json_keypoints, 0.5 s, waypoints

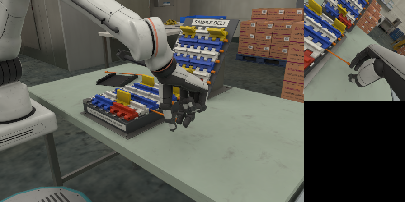R 358 -558 60, 0 0 -100, 100 -1 0, 21, tips 21 45 177, 34 87 178, 9 87 178, -14 57 92, -30 56 83. Base. Camera -164 -1003 402, 64 68 -37, 72 -70 -3
{"arm": {"points": [358.2, -558.4, 180.3, 337.0, -557.9, 60.4, 378.1, -558.4, 60.2], "thumb": [21.4, 45.0, 176.6], "index": [34.1, 87.3, 178.5], "middle": [9.2, 87.4, 177.5], "ring": [-14.0, 57.3, 92.3], "little": [-30.3, 55.8, 83.0]}, "base": [0.0, 0.0, 0.000]}

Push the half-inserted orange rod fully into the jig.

{"arm": {"points": [359.6, -490.3, 180.1, 337.9, -489.9, 60.2, 379.2, -490.3, 59.9], "thumb": [21.4, 45.2, 176.6], "index": [33.7, 87.9, 177.4], "middle": [9.2, 87.0, 177.7], "ring": [-14.0, 57.1, 93.9], "little": [-30.4, 55.7, 84.3]}, "base": [0.0, -0.1, 0.000]}
